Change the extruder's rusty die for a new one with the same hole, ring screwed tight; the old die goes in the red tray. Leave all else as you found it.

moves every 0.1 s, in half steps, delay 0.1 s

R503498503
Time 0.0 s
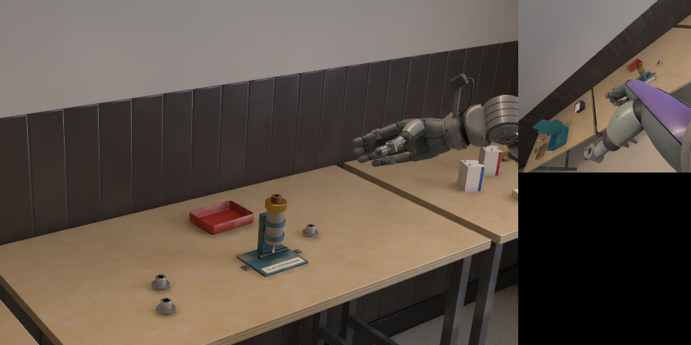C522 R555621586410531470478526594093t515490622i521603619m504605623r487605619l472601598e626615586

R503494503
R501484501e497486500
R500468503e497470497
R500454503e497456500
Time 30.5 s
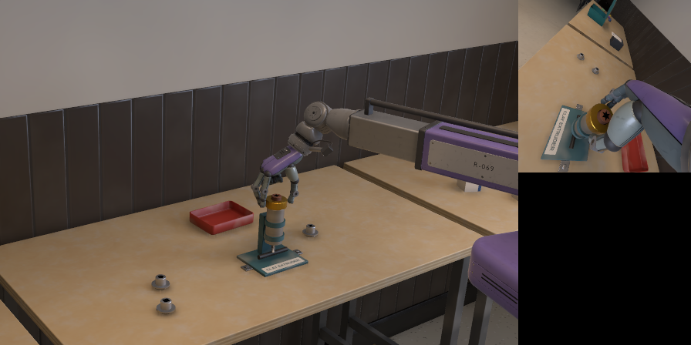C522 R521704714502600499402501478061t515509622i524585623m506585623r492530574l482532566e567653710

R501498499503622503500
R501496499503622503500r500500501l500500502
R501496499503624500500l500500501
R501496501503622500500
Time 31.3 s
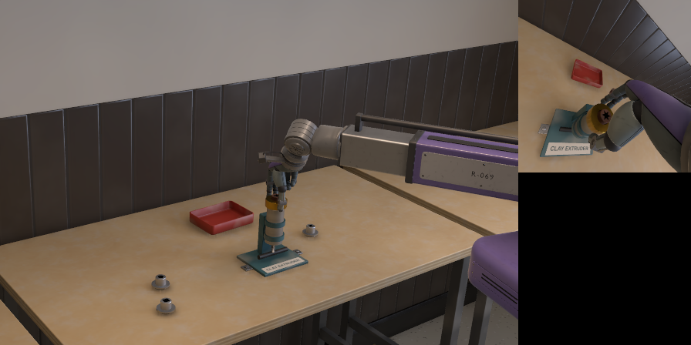C522 R521704715499600499486501599060t515510622i524585623m506585623r492531578l482532570e553653679

R501498499500624497500
R501496499500622497500t500501500m500499500
R501496499500608497500t500505500i500497500m500495500
R501496501499584496500i500494500
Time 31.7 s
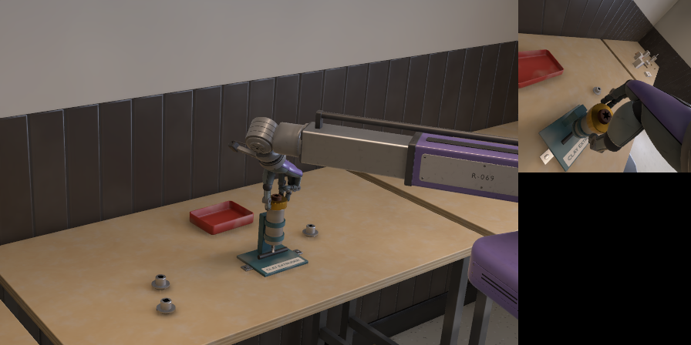C522 R522705714498600500564501577060t515510622i524585623m506585623r492531578l482532570e531653682

R503496500499552496500i500491500m500495500
Rt500502500i500497500m500494500
Rt500502500i500502500
R501498499500500500500t501510498i499495499m500494498r500500499l501500500
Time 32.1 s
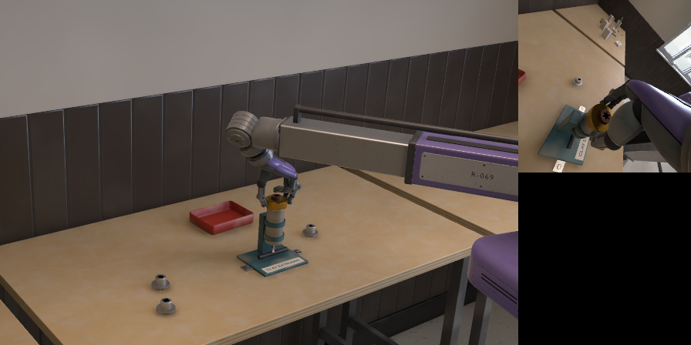C522 R522704715500600500589500545050t515514622i524579623m506579623r492531578l482532570e522653689

Rt502527493i498486498m499487496r500499496l501499497
Rt504541485i498477496m499479492l502499496
R503496500500494500500m499478493r500499496
R503496500500478500500t505540485i498477496m500477493r500499496l502500496
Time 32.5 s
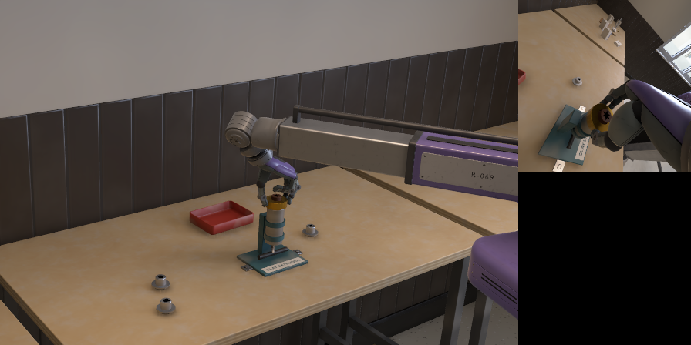C522 R521704714500600500589500546046t515517622i524578623m506577623r492531575l483531567e522653689

R503496500500454500500t504537486i497479496m500478493r500499496l501499496
R503496500500424500500t503533489i497482497m500481495r500499496l501499496
R503494500500404500500t502525493i498485498m500485496r500499496l501499496
R503494500501396501500t501519495i499489499m500488497r500499496l501500496
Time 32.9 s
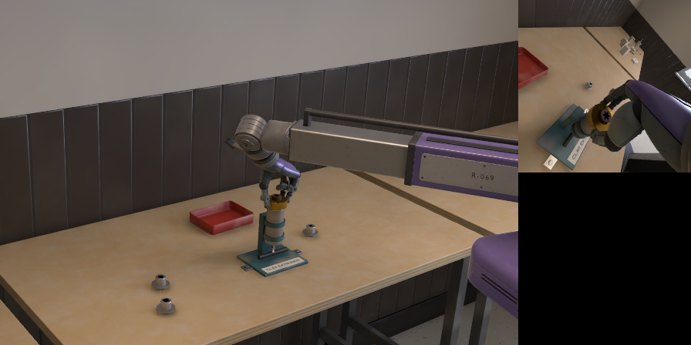C522 R521704715500600500566500575046t515517622i524577623m506577623r492529571l484530562e528653684

R501494501501392501500t501514497i499492499m500491498r500499496
R500494500501392501500t500510498i499494500m500493499r500499496
R501492499501392501500t500509499i499495500m501494499r500500496l500501498
R501494499500392503500t500513498i499493500m501493499
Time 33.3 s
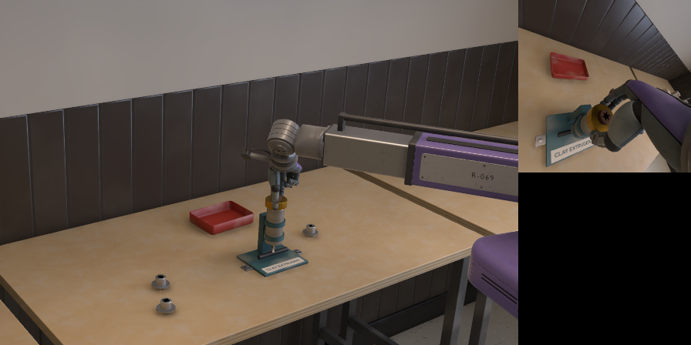C522 R521704715501600500499500600047t515515622i524578623m505577623r492528567l484530558e546653678

R501494499500392503500t501519496i499490499m501489497
R501494499500392503500t501523495i499488499m500487497r500500497
R501494499499392501500t501522495i499489499m500488497
R501494499499394501500t501521495
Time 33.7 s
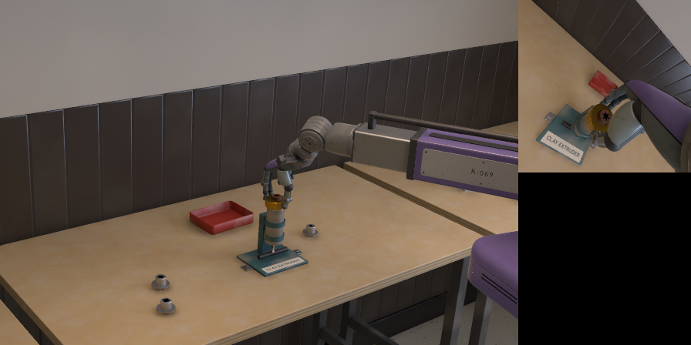C522 R521704715501600500433500574047t515516622i524577623m506577623r492528565l483531556e564653684

R501494499499392501500t501519496i499490499m500489497
R503494500499392501500t501518496
R503494500499392501500i499491499
R501494499497392503500m500490497
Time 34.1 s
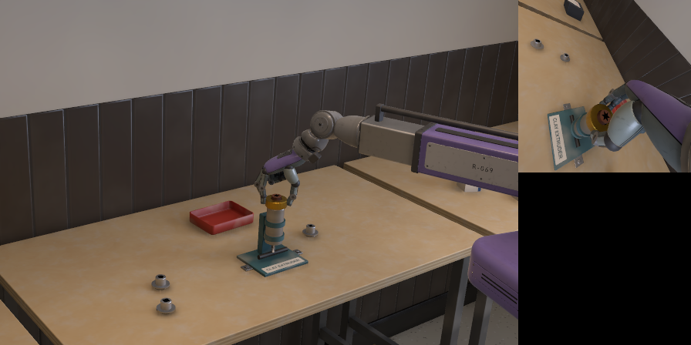C522 R521704715501600501401501511047t515516622i524577623m506577623r492528564l483531556e570653699

R501494499496394501500
R501496499497408500500
R503496500497424500500t501521495i498490499m500489497
R501496499497442500500
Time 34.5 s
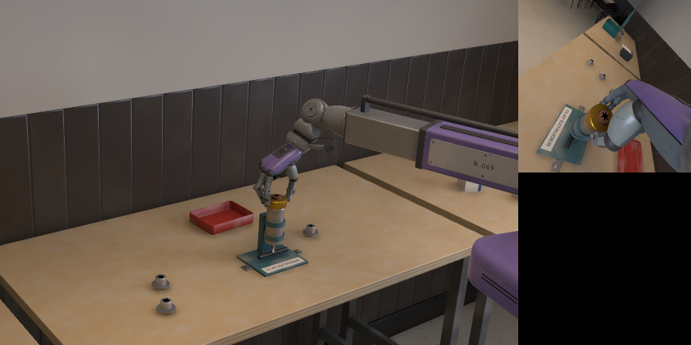C522 R521704714500600501415500447047t515515622i524577623m506577623r492528564l483531556e564653715

R501496499499456499500t501522495
R501496499499476499500
hold
Rt501521495
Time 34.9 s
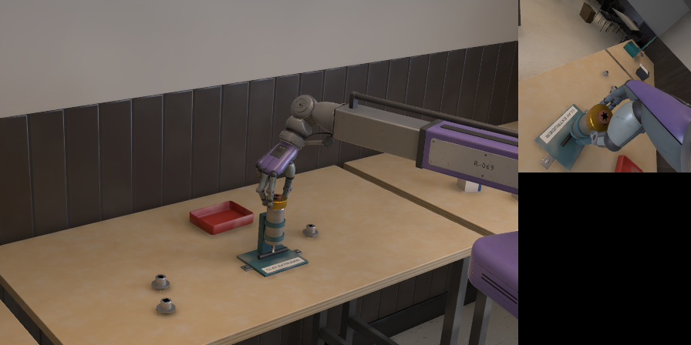C522 R521703714499600501431500427047t515515622i524577623m506577623r492528564l483531556e558653721

R503498500499500499500
Rt501523494i499489498
R503494500t502535488i498482497m500482494r499501499l500500502
R501490499t503544482i498477495m500477492
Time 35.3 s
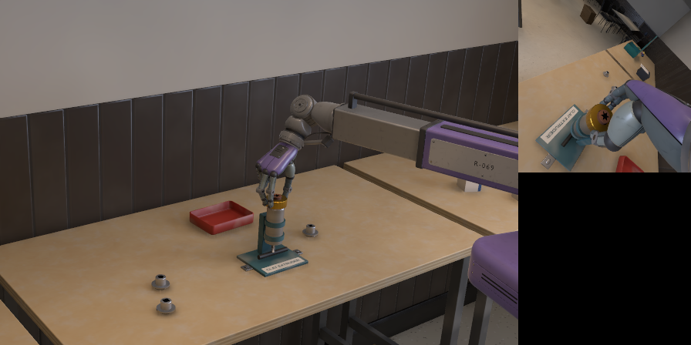C522 R521704714500600500432500427046t515516622i524577623m506577623r492528564l483531556e558653722

R503486497l500500501
R503482497t504544481i497475495m499475491
R503472500r500500498
R503462500
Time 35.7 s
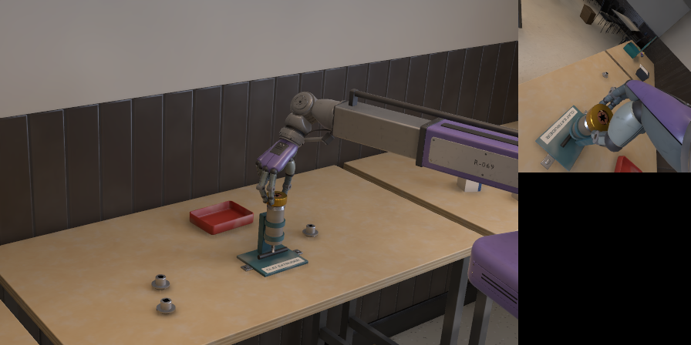C522 R521701714500600500432500427045t514517622i525576623m506577623r492529565l483531557e558651722

R502450493500506500500t505540484i497478495m500477492l501500500
R499440479500516500500t506543482i497475495m500475491
R494450456500526500500t506544481
R489468433500532500500
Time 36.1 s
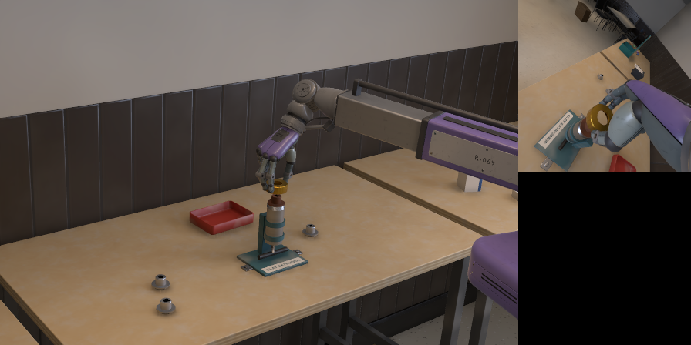C522 R521693713500600500428500430045t514517622i525576623m506577623r492529564l483531556e558644720

R484492416500538500500
R484508410500540500500
R484524413500540503500
R487534419500538503500
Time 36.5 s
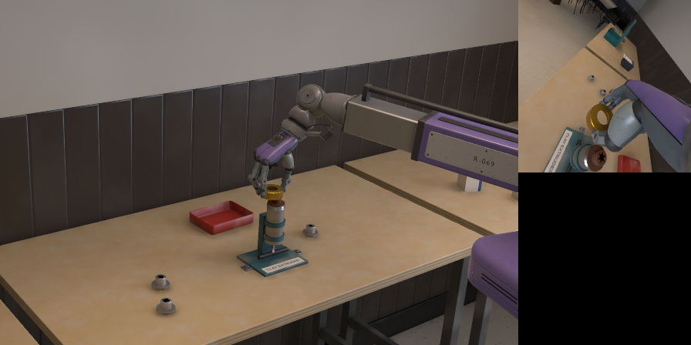C522 R517691696501600500412501453045t514517622i525576623m506577623r492529564l483531556e561641702

R488546426500538500500
R489554433500540500500
R492564442501540501500
R493572449500540503500
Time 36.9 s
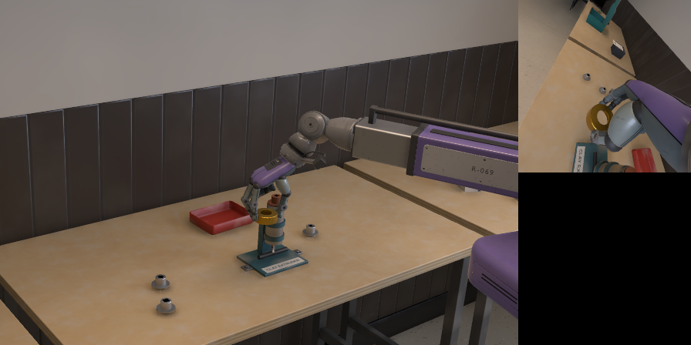C522 R514701682501600500402501478045t514517622i525576623m506577623r492529564l483531556e563649683

R493582457499538501500
R494588464500538500500
R497592473500540500500
R499596482500540500500
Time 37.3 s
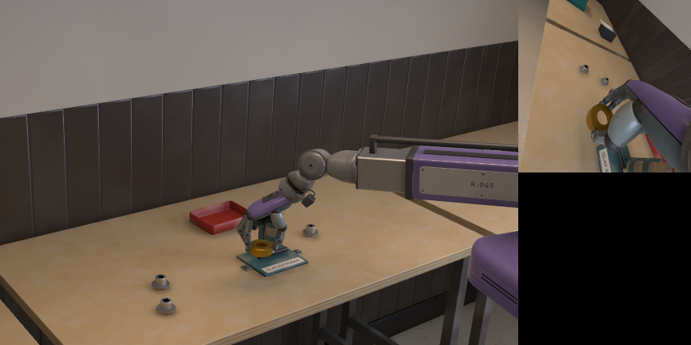C522 R513718673500600500400500505045t514517622i525576623m506577623r492529564l483531556e564663669

R502592490500532500500
R502578496501520501500t507544481i496475494
R501552499501510501500
hold
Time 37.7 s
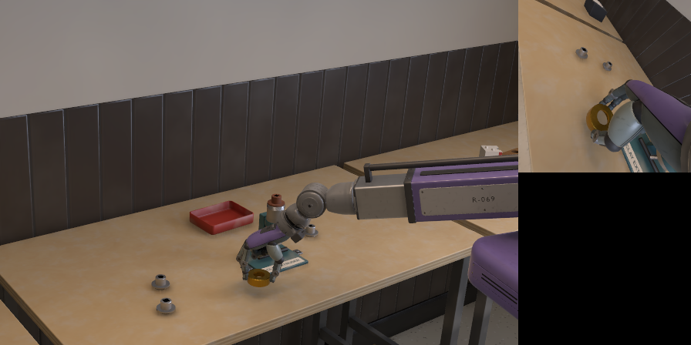C522 R512736672500600500403500524045t515517622i525576623m505576623r492529564l483531556e564678662

R503502500
hold
hold
R501512501
R500528500t502535489i497481497m500481495
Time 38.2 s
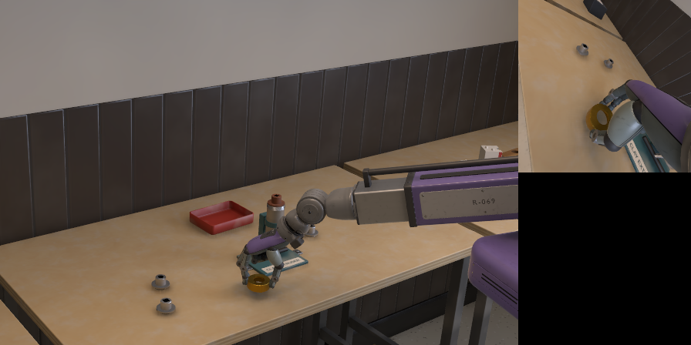C522 R512737672500600500403500525045t516516622i525576623m505576623r492529564l483531556e564681662

R501530499t501512498i499493500m500494499r500500499
R501520499t500499500i500501500m500501500r500499500
R503510500r499500500
Ri500501500m500501500r500501500
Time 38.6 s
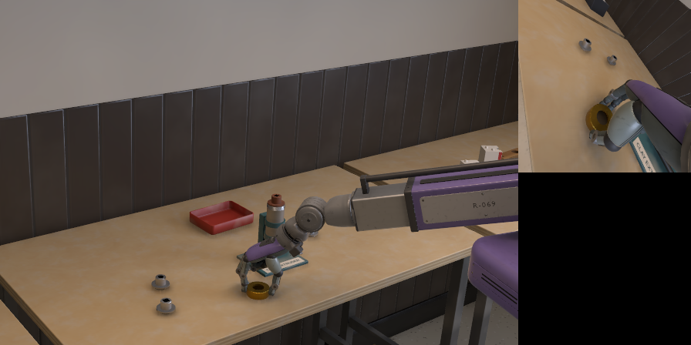C522 R512742671500600500403500525048t516515622i524578623m505577623r492529564l483531556e564685662

Rt500500499r500501500
Rt500498500i500502500m500503500
Rt500494500i500506500m500507500r500500503l500499504
Rt499492500i500509500m501510500r499501505l499500505
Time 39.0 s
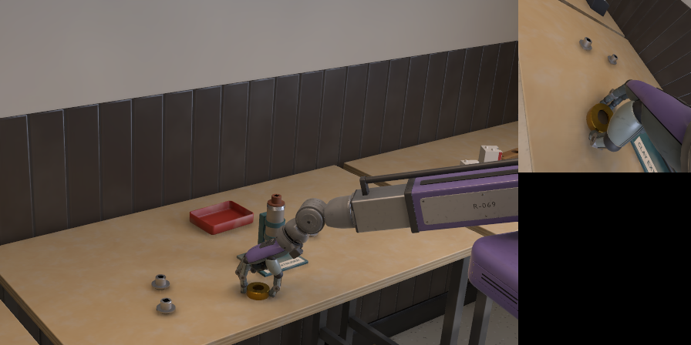C522 R512743672500600500403500525052t516513622i524580623m505580623r492529565l483531557e564685662

R501494501t499497500i499505500m501506500r499501506l499501510
R501482501t499498500i499505500m501505500l500501508
R503468500t499498500i499505499m501505499r500501503l500501504
R503458500i500504500m500504500r500501503l500501502
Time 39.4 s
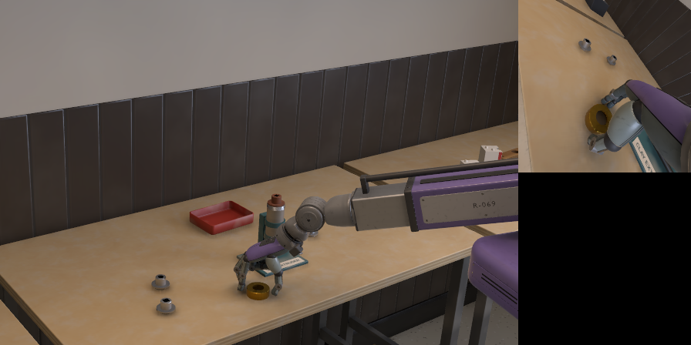C522 R512741672500600500403500525066t515507622i524588623m506588623r492530572l482531565e564685662

R503458500i500501500m500501500r500501503l500501502
hold
R501490499r500500502l500501502
Rr500500502
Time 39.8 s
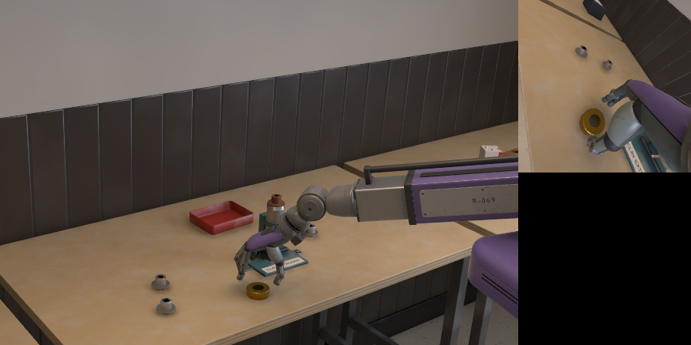C522 R512735672500600500403500525070t515505622i524590623m506591623r492531576l482532567e564679662

Rl500500502
R501498501l501500503
Rt500499500i499501500m500497500r500500501
Rt500495501i497505499m499482496
Rt500490500i494510497m499462485l500500501
Rt500487500i494512496m500454471
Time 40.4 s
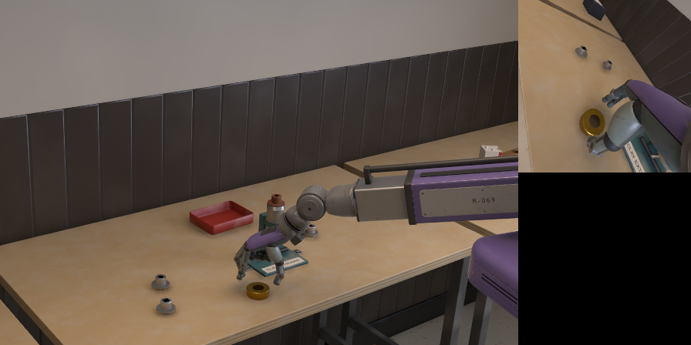C522 R512735672500600500403500525070t515504622i523591623m506589623r492531578l482532570e564679662

Ri495509497
Rm501483479
hold
Rm500496493
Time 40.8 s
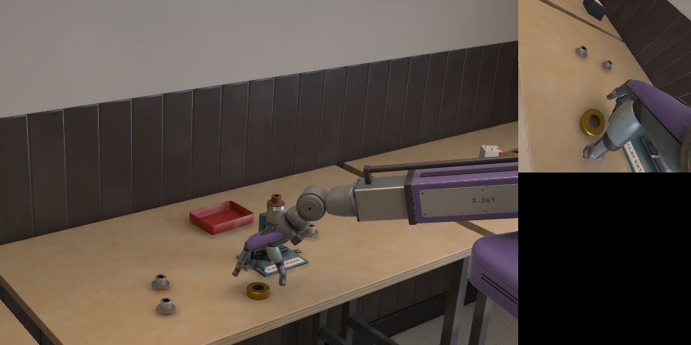C522 R512735672500600500403500525065t515492622i516603619m506541596r492531578l482532571e564679662

Ri500499500m500498496
R504478502497506503500t501504500i500496501
R504454504490512507500t501508500i500493502
R507426510486520511500t500510500i499491503
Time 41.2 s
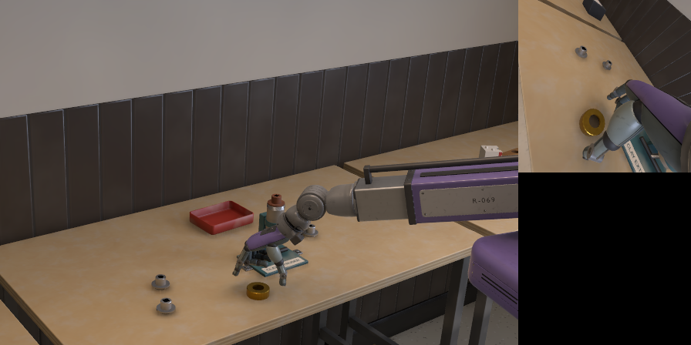C522 R512735672500600500403500525064t515490622i516603619m506536587r492531578l482532571e564678662

R511412517481526515500t500511500
R515402527480530516500t500511500i500494502
R520406536478530518500t500511500i500494501
R523414545478528518500t500509500i500492502
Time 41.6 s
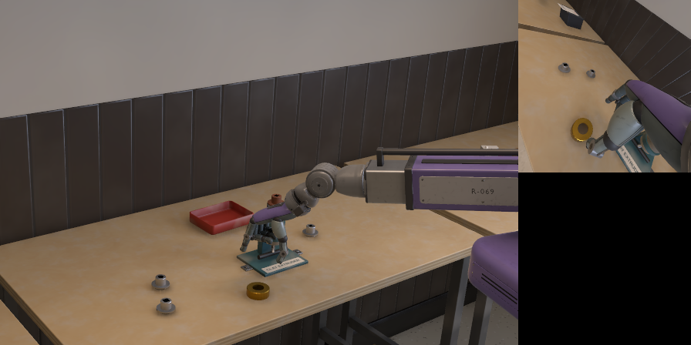C522 R514718674489599489409495542046t515504622i515593621m506536587r492531578l482532571e570666664

R527420552481528518500t500507500i500490501
R529426560481530518500t500505500i500491501
R533432567480530516500t500504499i500493500
R536442576480530516500t500504500i500495500
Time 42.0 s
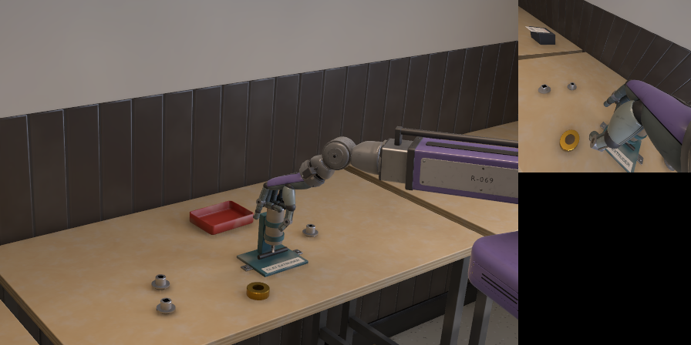C522 R517703682476595480418492557032t515513622i515584623m506536587r492531578l482532571e578656671

R540446583478530518500t500505500
R540458589481530518500t500501500i500498500
R541466593480530516500t501509498i501484499m500499498r500499497l501500498
R538482593480530516500t500497500i500498500m500500501r500500499l501500500
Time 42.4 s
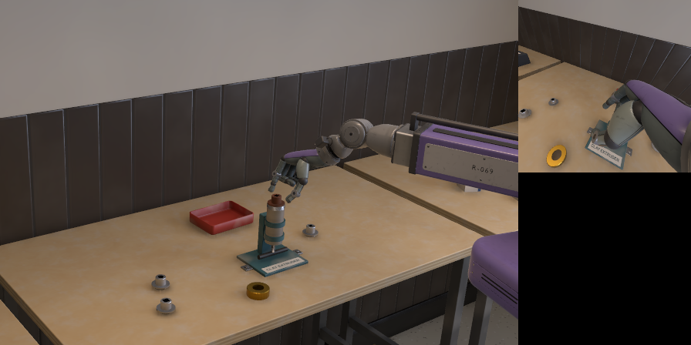C522 R524691699459587472435493576023t515519622i516578623m506536587r492531578l482532571e587651682

R534494586480528516500t499499500i499501500m500500501l500500501
R522510567483526516500t499498501
R509520541487522512500
R500518517493514507500
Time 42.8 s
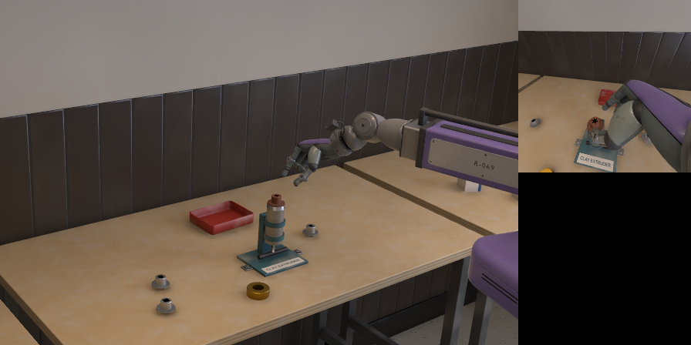C522 R530689716444577470451499587022t515519622i515574623m506536587r492531578l482532570e594652693

R501508504
hold
hold
hold
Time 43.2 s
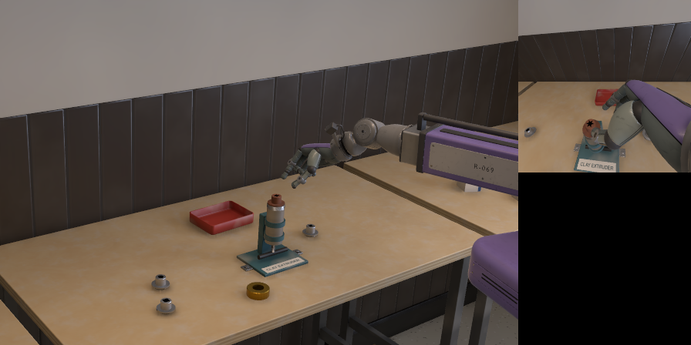C522 R530691718440575471456500590021t515519622i515575623m506536587r492531578l481532571e594655694

R489518494t500503500i500498500
R478536488
R474544486t500502500
R476540487t500502500i500497500
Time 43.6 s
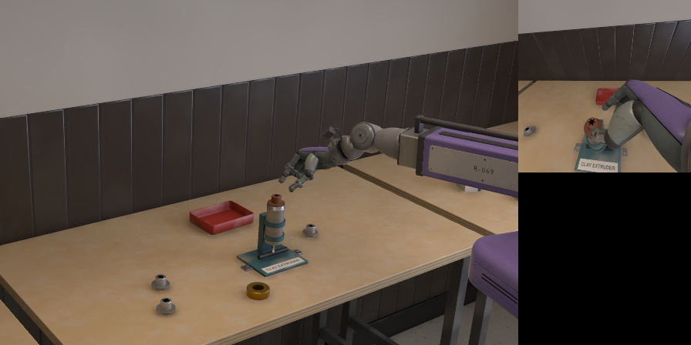C522 R527695717440575471456500590018t515521622i515574623m506536587r492531578l481532571e592658693

R482530490t500505500i500494500
R485524490t500508500i500494500
R492510494t500505500i500494500
Rt500505499i501494499
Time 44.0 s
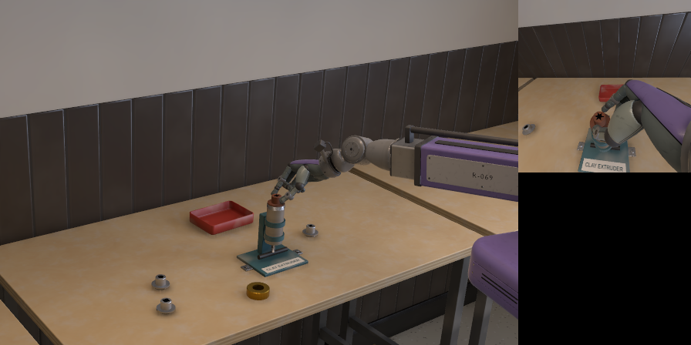C522 R523702715440575471456500590011t515526622i515568623m506536587r492531578l481532571e588664691

R503498500t500505500
Rt501506498i501494499m500500499l501500499
Rt501513496i501488498m500498496r500499496l502499497
R503494500t502518493i503482495l502499496
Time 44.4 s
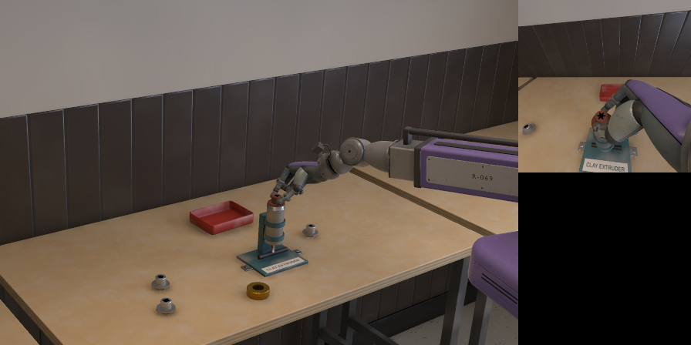C522 R522702715440575471456500590006t515530622i516565622m506536587r492531578l482532571e587664691

R503486500t502516494m501498496r500499496l502499496
R500472503t502517494i503481495m501498496r500499496l502499496
R497454506501502499500m501498496r500499496l501499496
R487450524502506496500m500499496r500499496l501499496
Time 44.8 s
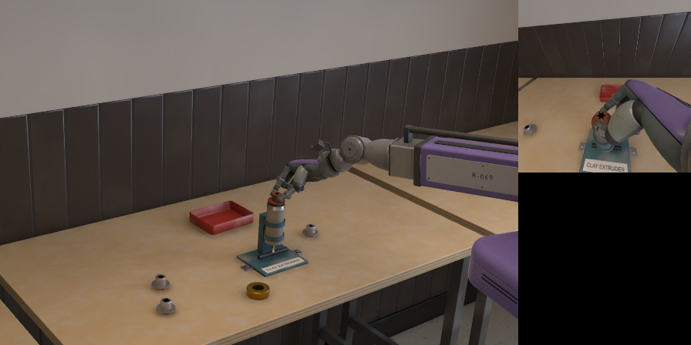C522 R522700715440575471456500590003t515531622i517564622m507534582r492530574l483531566e587662691

R469464549502510493500t503518494m500499496r500499496l501500496
R453488575503510492500t504518494m500499496r500499496
R444512586503510492500m500499496r500499496l501500498
R444530589504508493500m500499496r500499496l500500498
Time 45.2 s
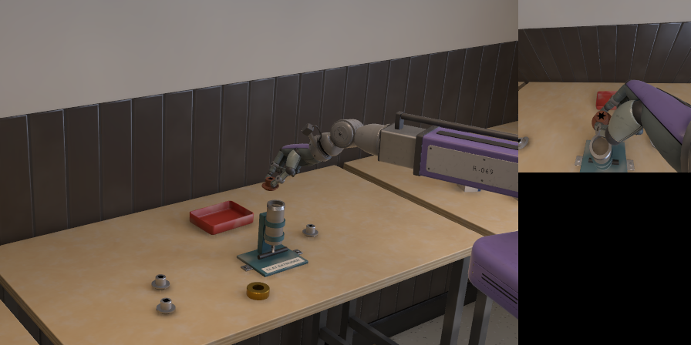C522 R517694723442578475461501592002t514531622i516564622m507532577r492529569l484530560e580656697

R445542585503508494500
R447550583503508494500m500500497r500500496l500501499
R448554582503508494500
R450558581503506494500
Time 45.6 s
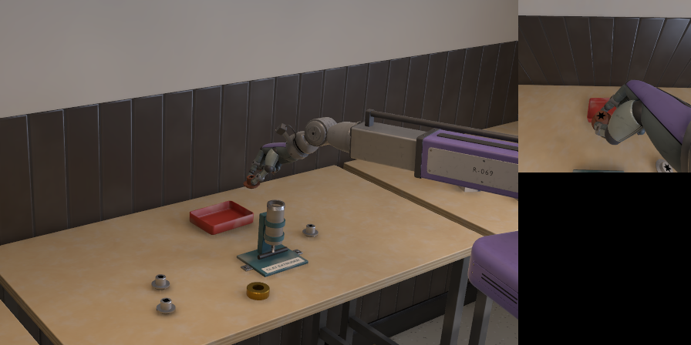C522 R505702741445581479466501594002t515531622i516564623m507531573r492528566l483530558e565661711

R451560579503506494500t503517494m500501498r499501497l501501499
R451566576504508493500
R454568574504510493500
R461568561504510493500
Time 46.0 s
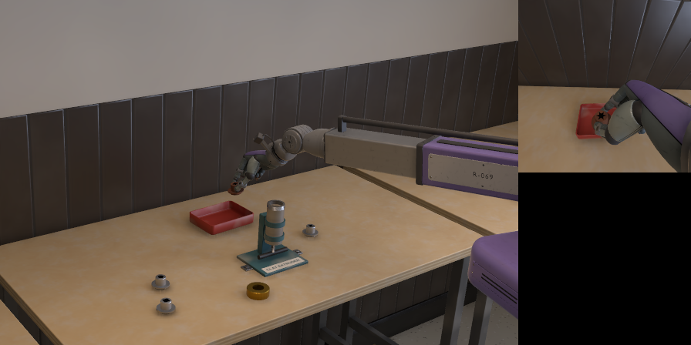C522 R495714757448584483470501595002t515531622i516564623m507532571r492529564l483531556e552671725

R472564546504510493500
R484546524503506494500
R494522508
R500502500501502499500
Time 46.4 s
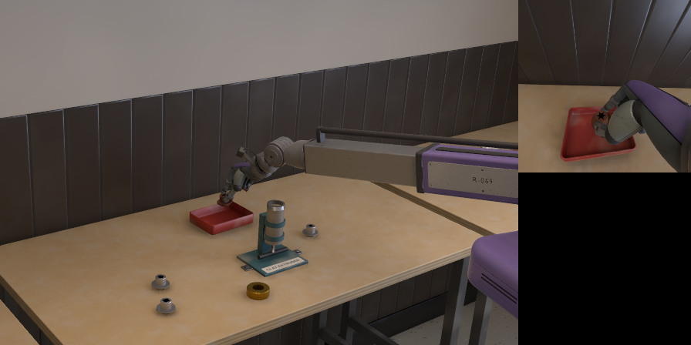C522 R489726767451586487475500597002t515531622i516564623m507532570r492529564l483531556e543681732

hold
hold
R501514501
R500532503
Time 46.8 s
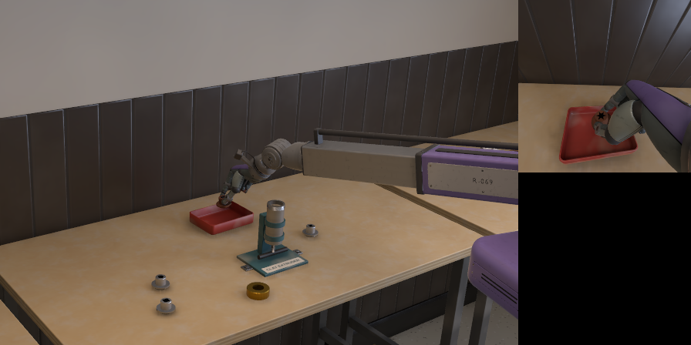C522 R488728767452587488476500597002t515531622i516564623m507532570r492529564l483531556e542681732

R500542503
R501536501
R503530500
R503526497t503513496i502487497r500500499l500500501
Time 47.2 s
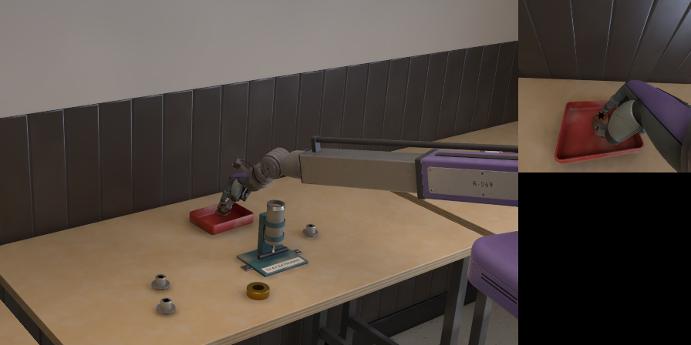C522 R488735768452587488476500597002t515531622i516564623m507532570r492529564l483531556e541688732

R501518499t501504499i500495499r500500499l500500501
R501508499t500499500i500501500r499500500l501500500
R503502500r499500500l501500500
Rt500499500i500501500r500500499
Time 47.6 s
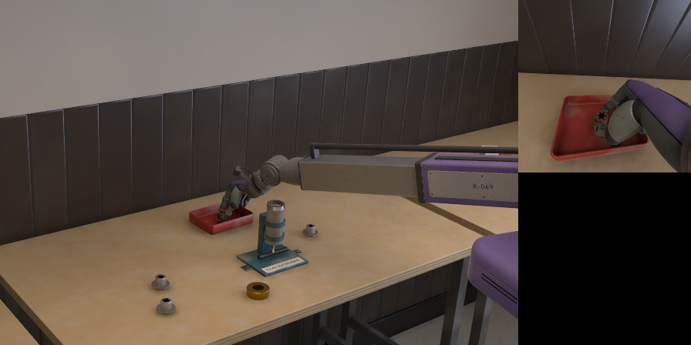C522 R488740768452587488476500597004t516530622i516565623m507532570r492529564l483531556e541692733

Rr500500499
Rt500497500i500502500
Rt499493500i499507501m500500504r500500503l500500502
R501498499t499488499i500510500m500500507r500499506l500500508
